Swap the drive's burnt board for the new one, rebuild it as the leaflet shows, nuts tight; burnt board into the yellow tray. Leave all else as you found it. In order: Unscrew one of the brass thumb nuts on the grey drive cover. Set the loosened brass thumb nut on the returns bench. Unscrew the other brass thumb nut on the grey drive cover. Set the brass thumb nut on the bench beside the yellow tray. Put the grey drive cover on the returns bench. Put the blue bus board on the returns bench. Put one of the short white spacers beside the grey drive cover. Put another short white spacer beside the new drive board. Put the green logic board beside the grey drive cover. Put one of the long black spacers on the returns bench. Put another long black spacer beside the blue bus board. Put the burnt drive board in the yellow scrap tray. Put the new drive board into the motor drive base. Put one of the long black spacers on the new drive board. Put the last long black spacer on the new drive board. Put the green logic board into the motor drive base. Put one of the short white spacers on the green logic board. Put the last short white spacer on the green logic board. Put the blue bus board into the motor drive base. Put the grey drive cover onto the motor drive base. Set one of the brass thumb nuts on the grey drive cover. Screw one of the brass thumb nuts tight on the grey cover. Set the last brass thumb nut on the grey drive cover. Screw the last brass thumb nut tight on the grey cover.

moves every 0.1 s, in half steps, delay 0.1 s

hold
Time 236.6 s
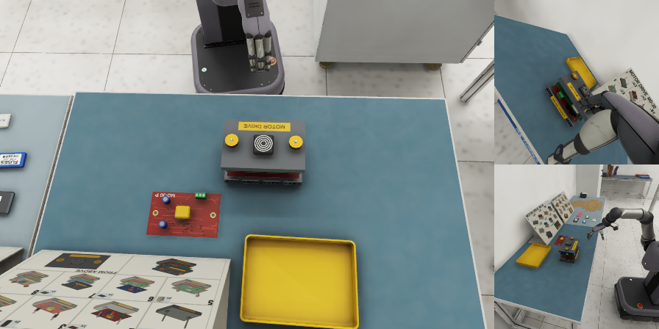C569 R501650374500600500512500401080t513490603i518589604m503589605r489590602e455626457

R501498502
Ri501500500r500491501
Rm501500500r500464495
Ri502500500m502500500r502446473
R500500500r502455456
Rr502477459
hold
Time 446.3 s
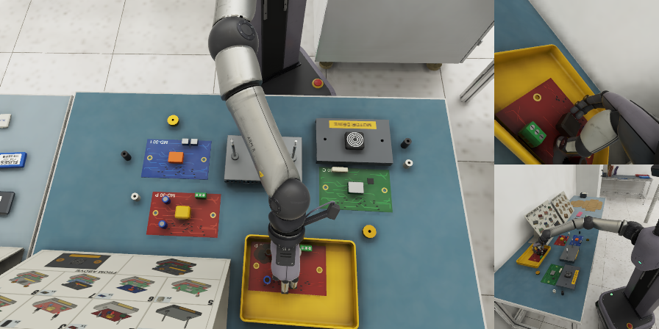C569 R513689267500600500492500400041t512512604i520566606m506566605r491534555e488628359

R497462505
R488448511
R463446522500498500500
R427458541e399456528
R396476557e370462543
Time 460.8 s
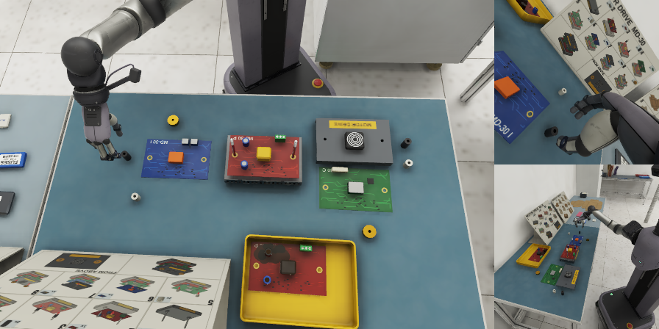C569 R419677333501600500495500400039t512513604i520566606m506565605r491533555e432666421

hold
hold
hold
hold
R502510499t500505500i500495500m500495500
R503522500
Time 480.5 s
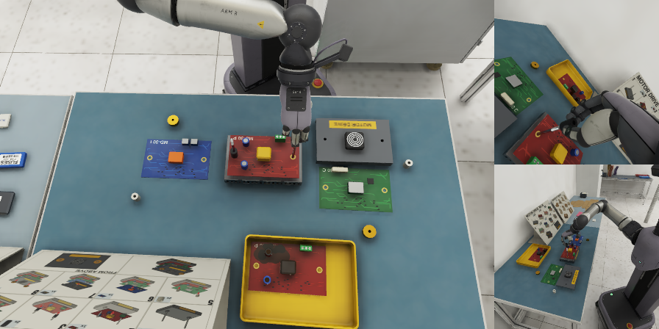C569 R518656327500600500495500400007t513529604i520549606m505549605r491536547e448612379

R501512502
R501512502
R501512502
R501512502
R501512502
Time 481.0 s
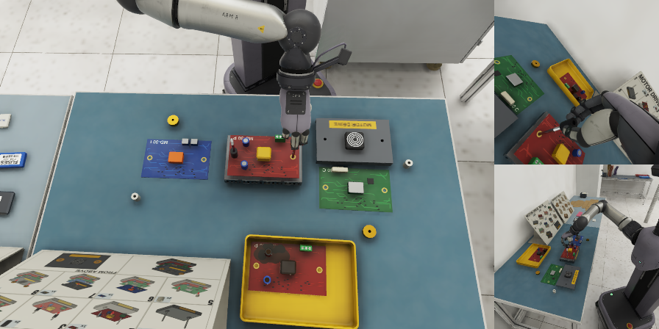C569 R518659327500600500495500400007t513529604i520549606m505549605r491536547e448613379

R501512502
R501514502
R501514502
R501514502
R501514502
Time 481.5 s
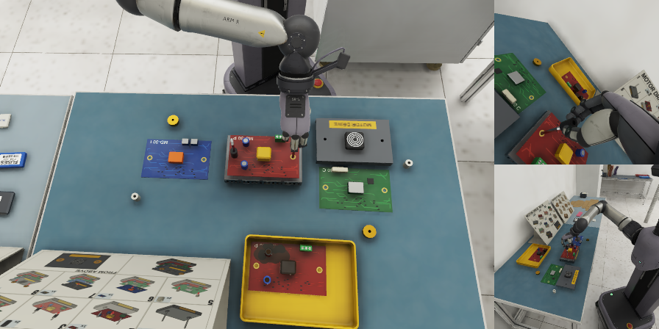C569 R518662327500600500495500400007t513529604i520549606m505549605r491536547e448614379

R501514502
R501512502
R501510502
R501510502
R501510502
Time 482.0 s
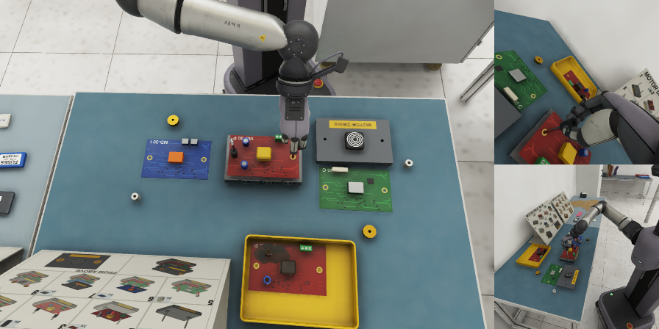C569 R518664327500600500495500400007t513529604i520549606m505549605r491536547e448614378

hold
hold
hold
R502504499
hold
hold
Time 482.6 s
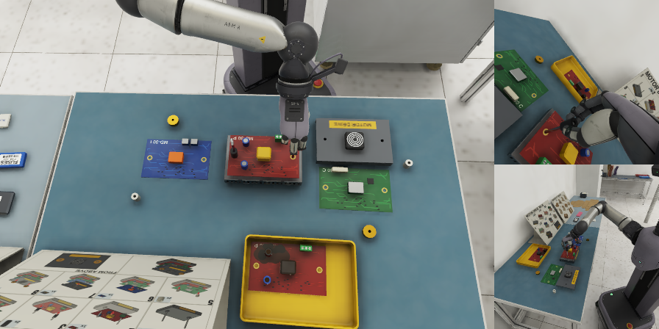C569 R518665327500600500495500400007t513529604i520549606m505549605r491536547e448614378

R504500502
R503498503
R500498503
hold
R500498500
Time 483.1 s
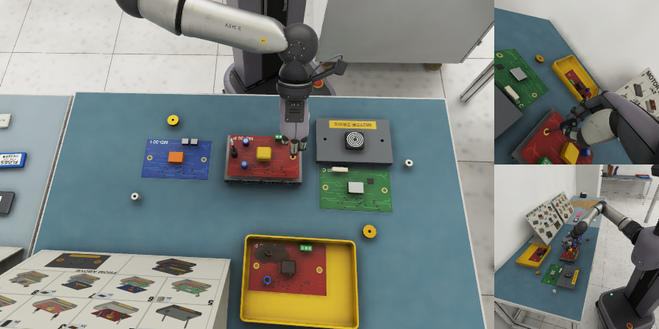C569 R518666327500600500495500400007t513529604i520549605m505549605r491536547e448614378

R500500500
R502504499
R503506500
hold
hold
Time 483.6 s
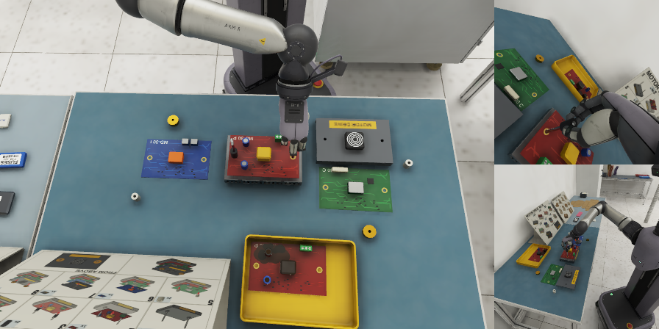C569 R518666327500600500495500400007t513529604i520549605m505549605r491536547e448615378

R501500502
hold
hold
R501508502
R501520502
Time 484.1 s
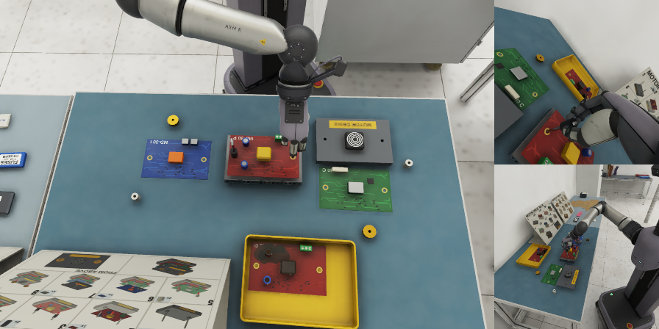C569 R518667327500600500495500400007t513529604i520549605m505549605r491536547e448615378

R501538502e500516494
R501550502
R501554502
R501552502
R501542502
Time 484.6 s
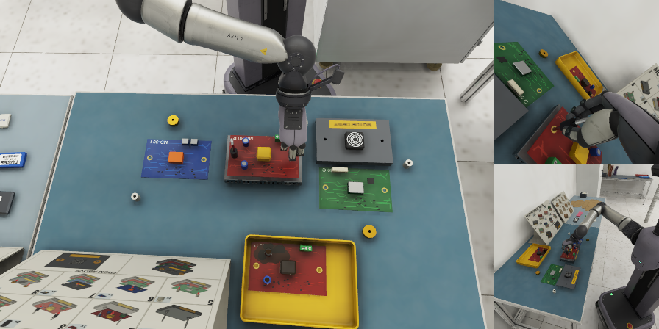C569 R518675327500600500495500400007t513529604i520549606m505549605r491536547e449617377

R501528502
R501516502
hold
hold
hold
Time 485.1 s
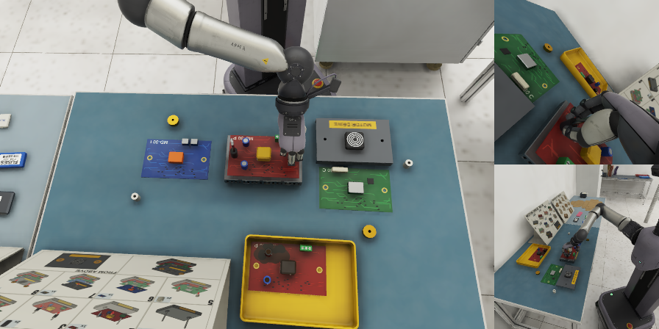C569 R518680327500600500495500400007t513529604i520549606m505549605r491536547e449618376

hold
Rt500506499i500497499m500497499
Rt500499500i500499500m500499500
Rt500499500i500502500m500502500
R500498500t500498500i499503500m500503500
Rt500497500i500504500m500504500
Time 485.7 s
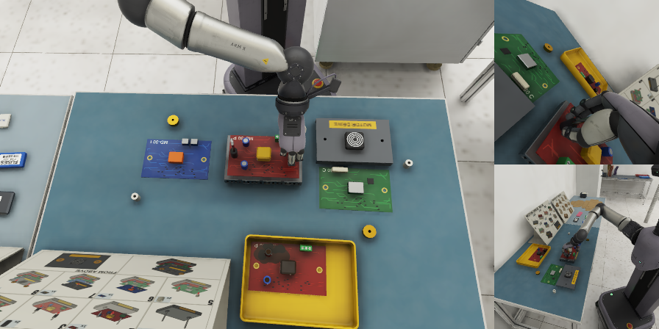C569 R518680327500600500495500400010t513527605i520549606m505550606r491536547e449618376

Rt500492500i500509500m500509500r500499502
Rt500487500i500514500m500514500r500499504
Rm500511500r500499504
Rr500499505
Ri500502500r500499505
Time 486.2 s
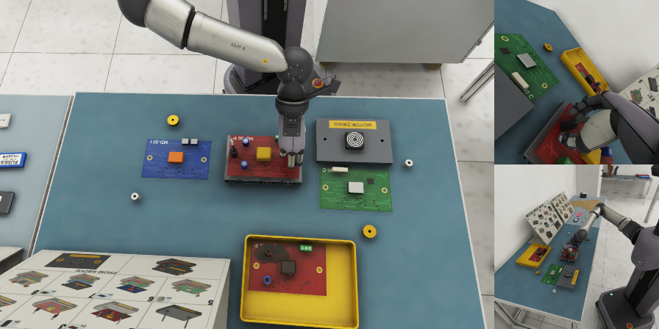C569 R517680327500600500495500400034t513516605i520563606m505563606r492535550e449618376

hold
hold
Rr500500501
hold
R501490502
R501478502
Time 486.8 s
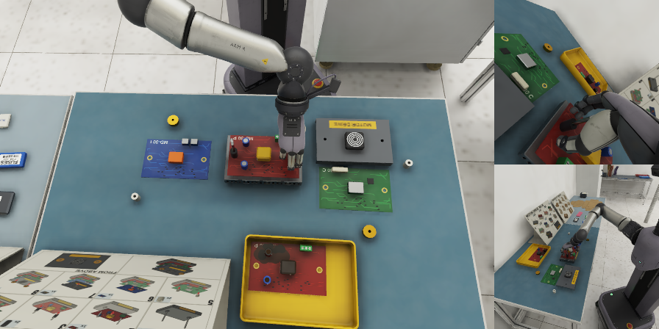C569 R517680327500600500495500400039t513513605i520565606m505565606r492534555e449618376

R501456502
R501432502
R501414502
R501406502
R511414498
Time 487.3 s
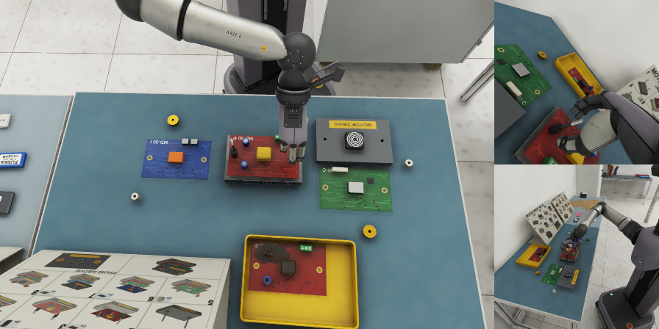C569 R517669327500600500495500400039t513513605i520565606m505565606r492534555e448616378

R528432489
R555456475
R583480461500502500500e585456457
R608502450e608462447
R620522445
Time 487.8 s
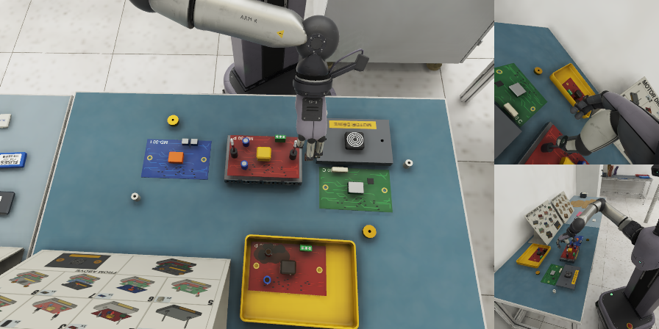C569 R526658322500600500494500400039t513513605i520565606m505565606r492534555e455608375

R618542447
R611564450
R592582459
R570596470
R545596482e558544475
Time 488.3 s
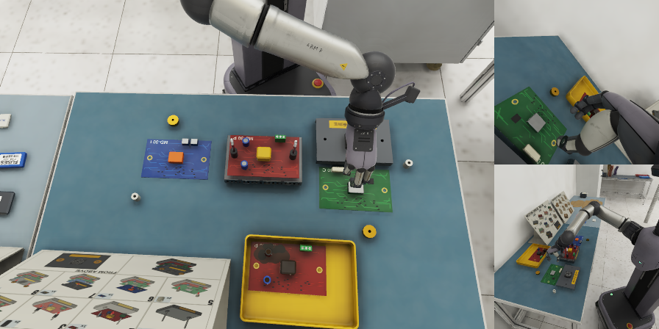C569 R548669312500600500494500400039t513513605i520565606m505565606r492534555e480606365

R525582489499502498500
R512558495
R504532499
hold
hold
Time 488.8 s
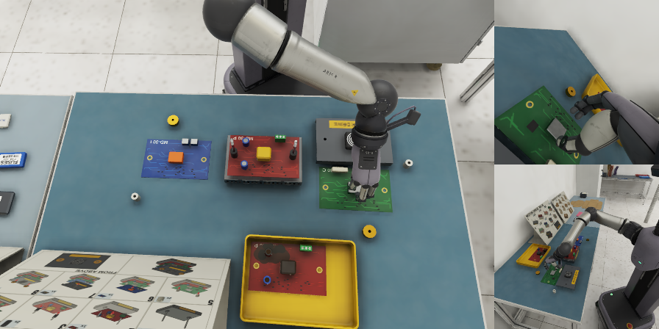C569 R553683310500600500493500400039t513513605i520565606m505565606r492534555e488613362

R500500503
hold
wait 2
R500508503
R500522503
R501536504
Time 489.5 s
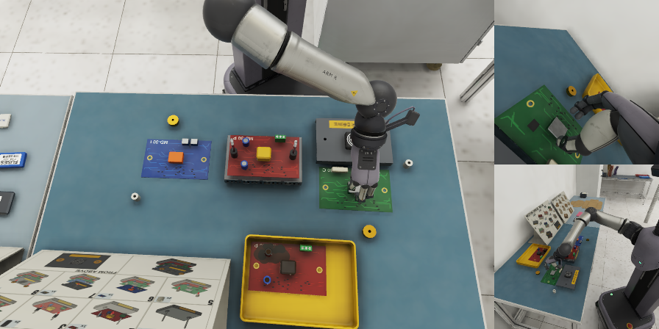C569 R553683310500600500493500400039t513513605i520565606m505565606r492534555e488613362

R501542504
R500538503
R501528502
hold
hold
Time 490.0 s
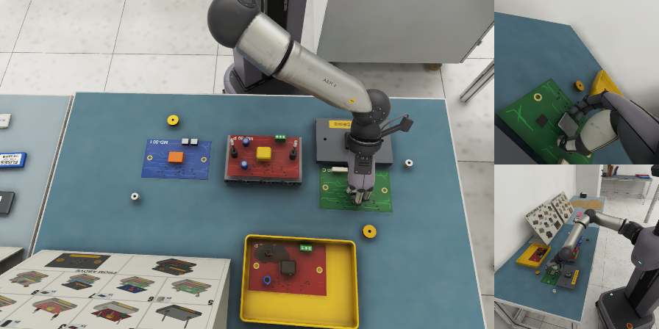C569 R553691310500600500493500400039t513513605i520565606m505565606r492534555e490616361

hold
hold
Rt500505500i500495500m500495500
Rt500506500i500494500
Ri500494500m500494500
Rt500505500i500494500m500494500
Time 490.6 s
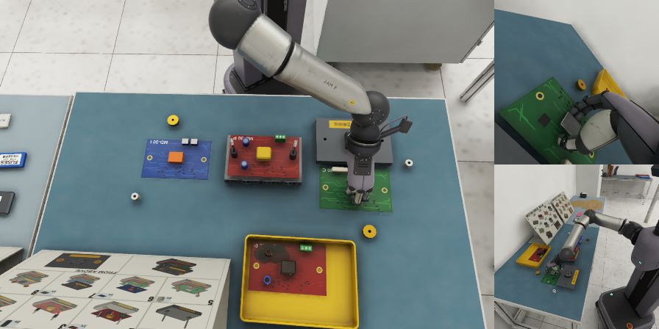C569 R553692310500600500493500400031t513517605i520560606m505561606r492534555e490616361

Rt500505500i500494500m500494500
Rt500505500i500493500m500494500
Rt500501500i500497500m500499500
Rt501509498i499495498m500496498r500500499
Rt501518495i499492497m500493497r500500497
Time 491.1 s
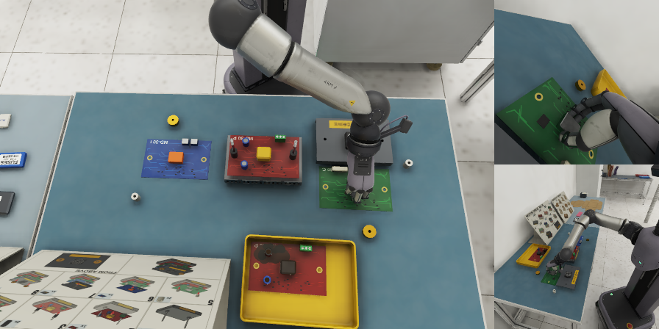C569 R553692310500600500493500400022t513520605i520555606m505555605r492534555e490616361

Rt502523492i498490496m499490495
hold
Rt502522493i498488497m499489496r500500498
Ri499488496r500500498
Rr500500498
hold
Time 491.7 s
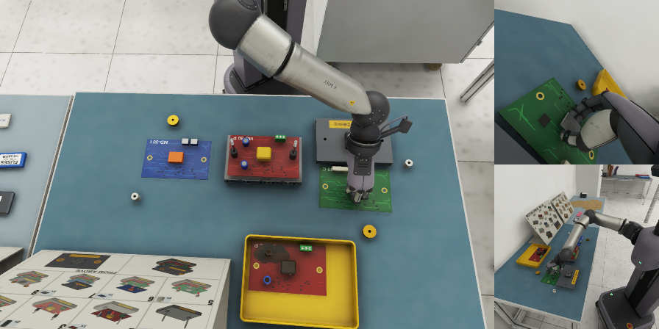C569 R553692310500600500493500400020t513522604i519555606m505555605r492534551e490616361

Rr500500498
hold
R500490503
R500480503r500501498
R500460503
R500440503e484480506
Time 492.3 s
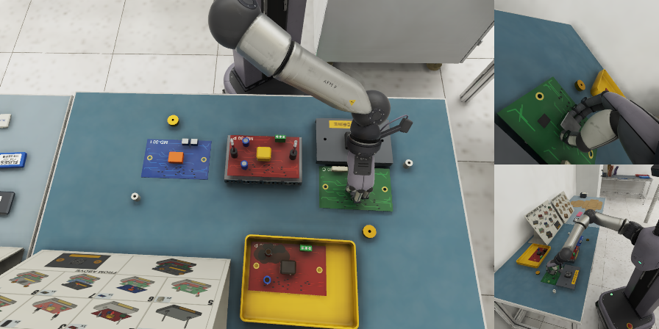C569 R553691310500600500493500400020t513521605i520554605m505555605r492534549e490616361

R498412504e478468511
R493390504500498500500r500501499e471460515
R480378510e462452520
R464376516e445454525
R439390524e426462531
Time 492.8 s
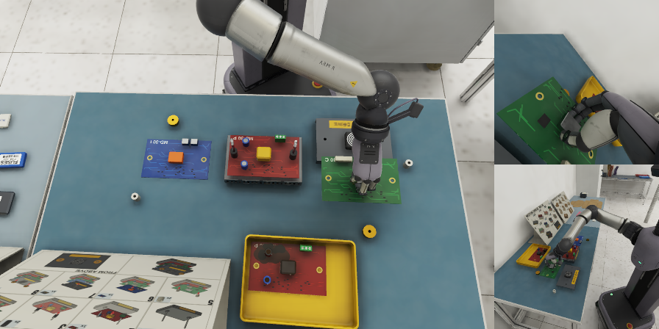C569 R551671311500600500494500400020t513521605i520554605m505555605r492536547e483607364

R416408532e406476535
R397434537e391494540
R385456542e382512545
R380476545e378530552
R375490546500498503500e379550556
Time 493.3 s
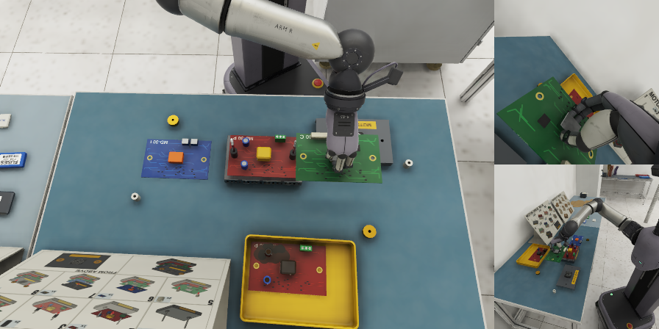C569 R534657316501600500494500400020t513521605i520554605m505555605r492536547e466605370

R375496546
R377500545
R390506541
R410514534
R440522523
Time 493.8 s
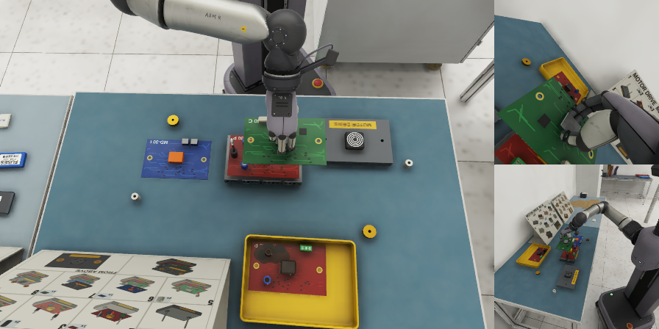C569 R509655325500600499495499400020t513521605i520554605m505555605r492536547e442618383

R468524512
R487518506
hold
hold
hold
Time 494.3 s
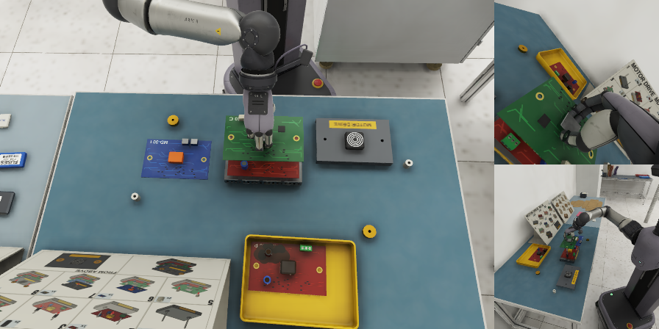C569 R501659328500600500495500400020t513521605i520554605m505555605r492536547e437627388

hold
R501500502
R503504500
R503508500
R503510500500502500500
R503508500
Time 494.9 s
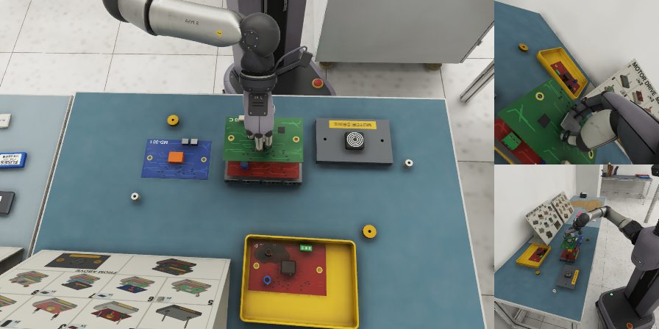C569 R501661328500600500494500400020t513521605i520554605m505555605r492536547e437627388

R503508500
R503508500
R501508502
R501508502
R501506502
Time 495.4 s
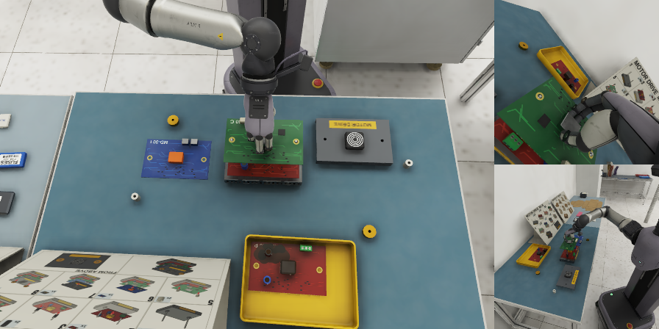C569 R501663327500600500494500400020t513521605i520554605m505555605r492536547e437627388

hold
hold
hold
R501514502
R501530502
R500552500
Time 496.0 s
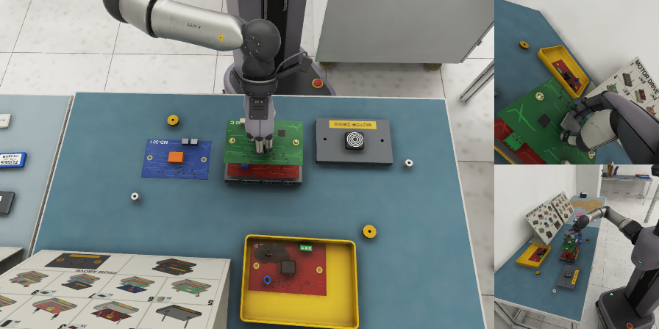C569 R501664327500600500494500400020t513521605i520554605m505555605r492536547e436628388

R500564500
R501558502
R501542502
R501522502
hold
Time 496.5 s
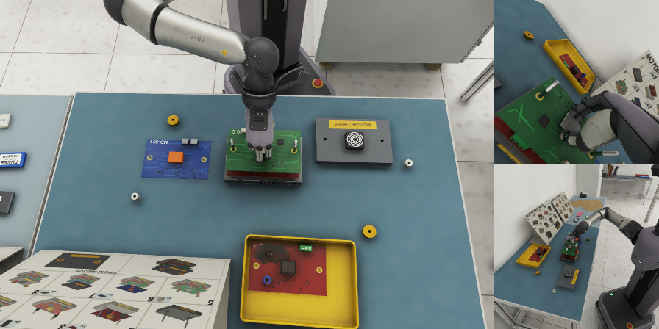C569 R501675327500600500494500400020t513521605i520554605m505555605r492536547e436630388

R501502502
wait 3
Rt501517495i499492498m500492497
Rt500506499i500497499m500497499
Rt500499500i500501500m500501500
Rt500498500i500502500m500502500
Rt500497500i500503500m500503500
Rt500496500i500504500m500504500
Rt500493500i500509500m500509500r500499504
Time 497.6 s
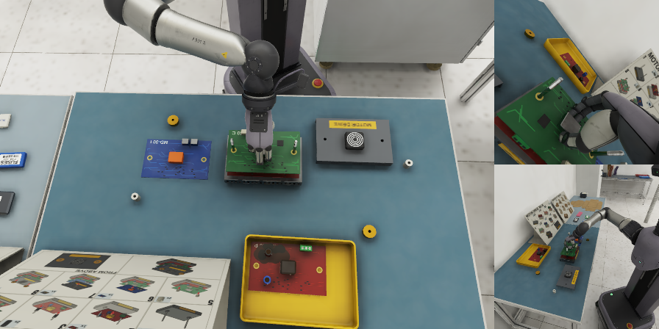C569 R501676327500600500494500400026t512518605i520558605m505558605r492536547e436630388

Rt500493500m500509500r500498506
Rt500494500i499507500m500508500r500498507
Rm500505500
Ri500499500r500500503
Rt500501500m501500500r500500502
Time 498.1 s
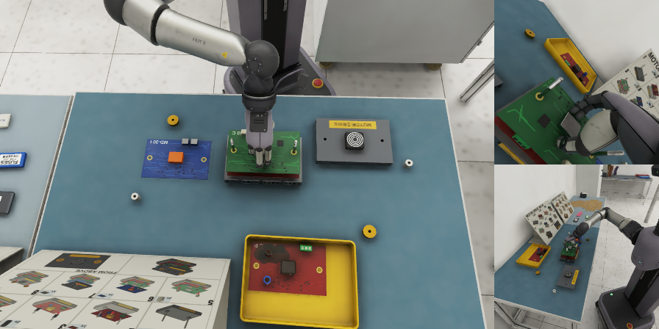C569 R501676327500600500494500400042t512512605i520566605m505568605r492534554e436630388

R503498500t501510499i500496500m500496499r500500501
R501488502t502522496i499491499m500490498r500501498
R501476502t503532491i499486497m499485496r500500497
R501456502t499495501i500502500m500500501r500500501
R502438499t499488502m500505502
R502428499t499484502i501509501m500507502
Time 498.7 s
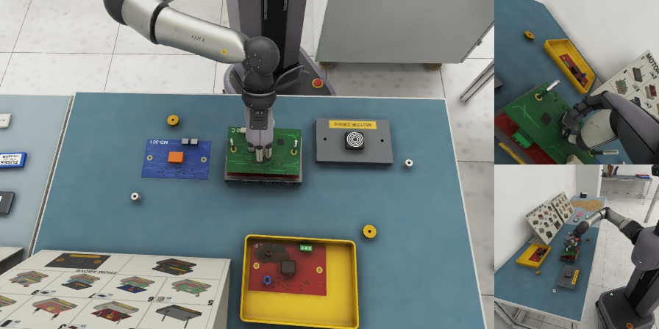C569 R501673328500600500494500400018t514527603i519557604m505559604r492534553e436629388

R499426498t500492500i500504500m500503500
R483436496t500498500i500501500m500501500
R460448490t500501500
R426468480
R395482472500498500500t500501500
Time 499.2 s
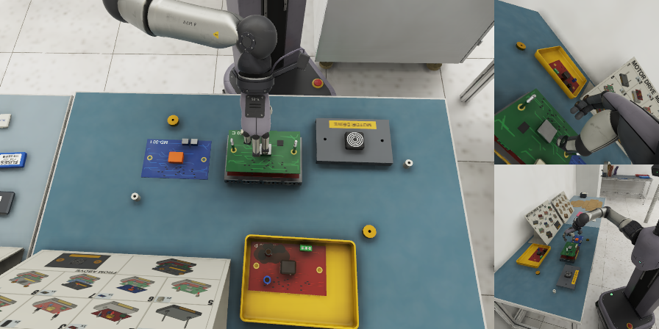C569 R497659326500600500494500400038t513514605i520564605m505565605r492534555e435630390

R375494467
R365498465
R362500464
R359500464
R359504464
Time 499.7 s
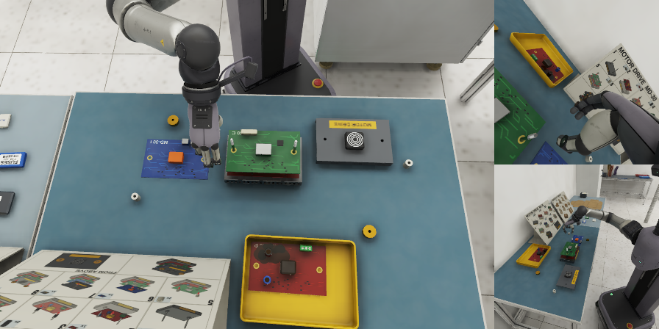C569 R475657320500600500495500400038t513514605i520564605m505565605r492534555e431642397

R359508464
R362518464
R365532465
R375552467
R386570470
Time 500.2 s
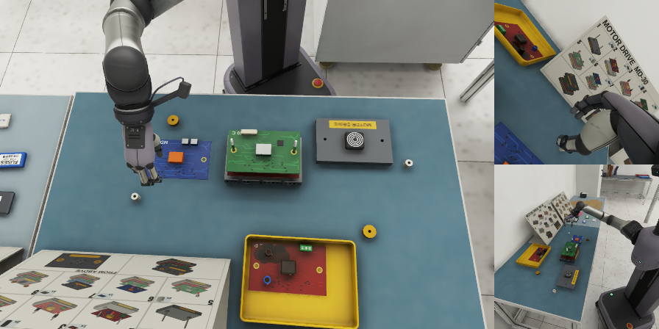C569 R446660312501600500495500400038t513514605i520564605m505565605r492534555e430647401

R409588476
R434596483
R460588490e502522509
R480572496
R493544498
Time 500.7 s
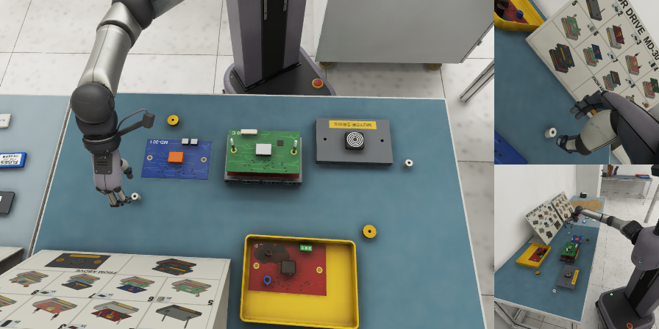C569 R428677307500600500495500400038t513514605i520564605m505565605r492534555e430649403

R499522498
hold
hold
hold
R503510503t500504500i500496500m500496500
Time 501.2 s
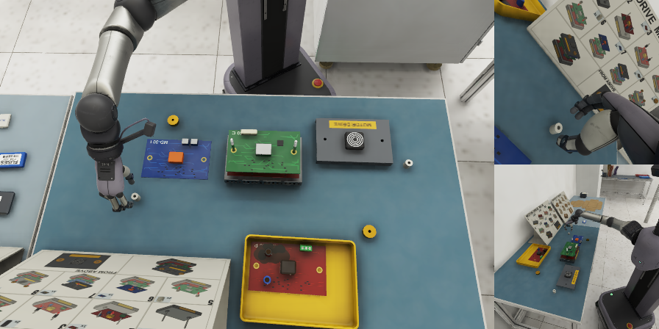C569 R427683307500600500495500400038t513514605i520564605m505565605r492534555e431651403

R503522503t500508499i500497500m500497499
R503536503t502526493i499488498m500488496r500500498
R504542502t500506499i500497500m500497499r500500499
R503538500t502520493i499489497m500489497r500500498
R503528500t499488503i501504501m500504502r500500501
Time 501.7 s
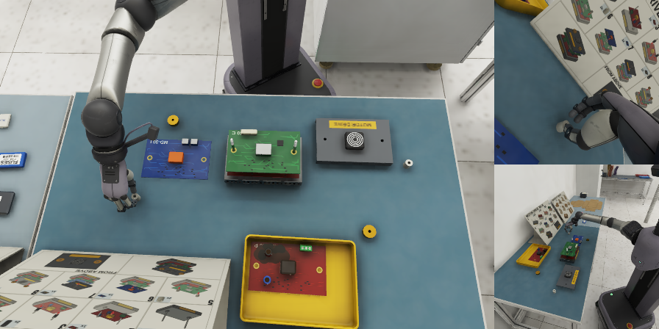C569 R427689307500600500495500400014t513530602i519556604m505556603r492534554e430652404

R501516502t499488503m500504502
Rt499483504i501507502m500507503
Rt499492501m500503501
Rt500498500i500501500
hold
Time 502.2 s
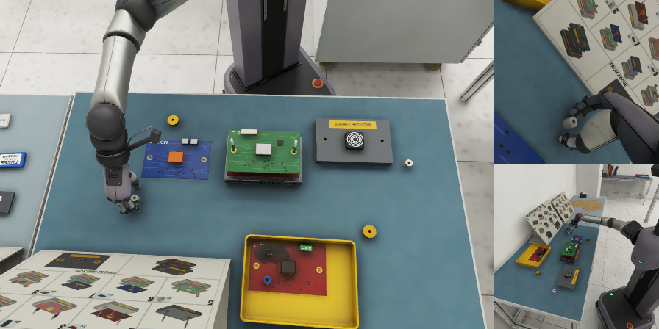C569 R427692307500600500495500400030t512518605i520560606m505560605r492534555e431653405

hold
Rt500506500i500495500m500495500
hold
Ri500495500m500495500
Rt500504500i500495500m500495500
Rt500504500i500495500m500495500
Ri500495500m500495500
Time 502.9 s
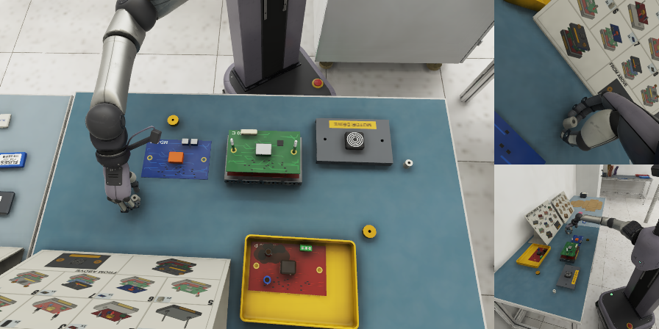C569 R427692307500600500495500400018t513524604i520555605m505555605r492534555e431653405

Rt500504500i500495500m500495500
Rt500504500i500495500m500495500
Rt500499500i500494500m500494500
Rt500504499i499498499m500498499
Rt501510497i499497498m500497498r500500498
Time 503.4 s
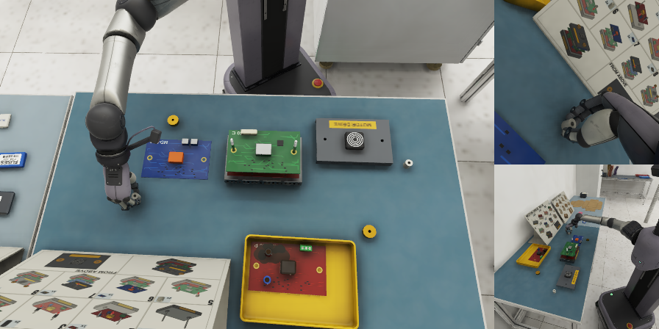C569 R427691307500600500495500400009t513526605i520549606m505549606r492534555e431653405

Rt502516495i499496498m500497497
Ri499495498m500496497r500500497
Ri499493498m500494497
Rt501512496i498492497r500500498
Rm499493497r500500498
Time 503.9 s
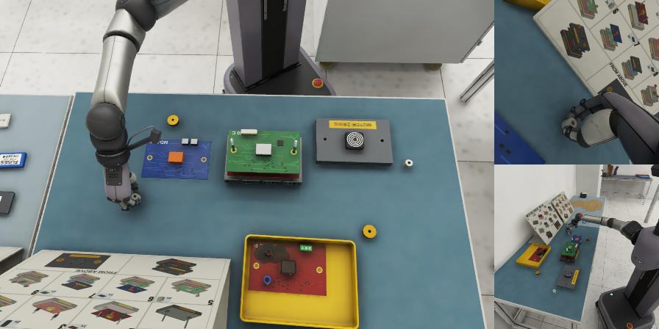C569 R427692307500600500495500400007t513529604i521549606m505549605r492534552e431653405

Rr500500498
hold
R503494500r500500498
R503486500
R503470500
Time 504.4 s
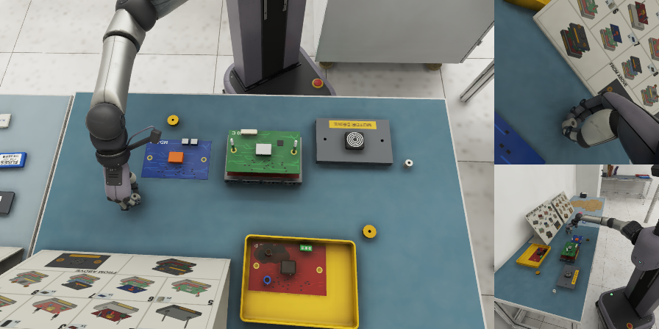C569 R427691307500600500495500400007t513529604i520549605m505548605r492534550e431653405

R504450502r500501498
R511426504e500492494
R524404509e501490492
R540392515
R558390524r500501499
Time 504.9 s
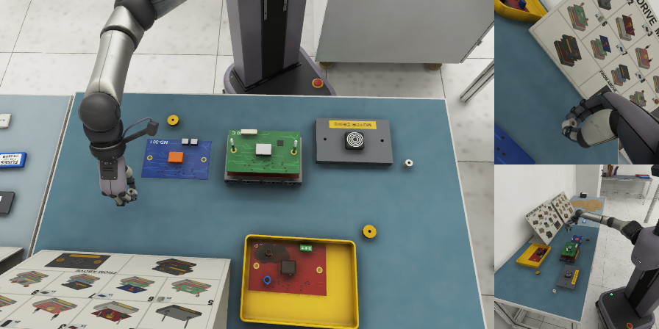C569 R429679307500600500495500400007t513529604i520549605m505548605r492535547e430651404

R577398530
R593412536
R605428541
R613444544
R620458546
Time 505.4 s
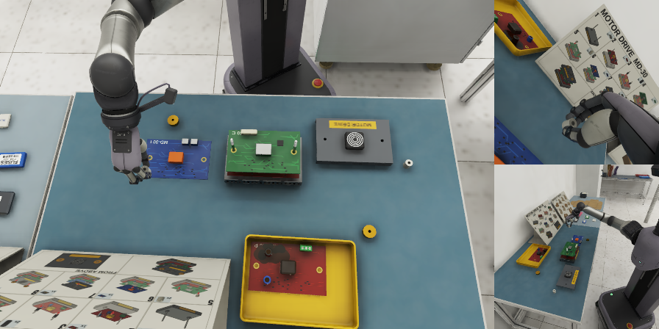C569 R446660314500600499495499400007t513529604i520549605m505548605r492536547e430648403

R623470546
R626478546
R627486548
R620494546
R605500541
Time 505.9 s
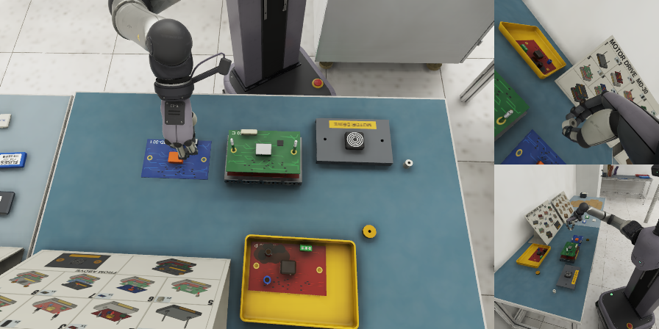C569 R471655323499600499495499400007t513529604i520549605m505548605r492536547e430643400

R582508532
R554516522
R530518513
hold
hold
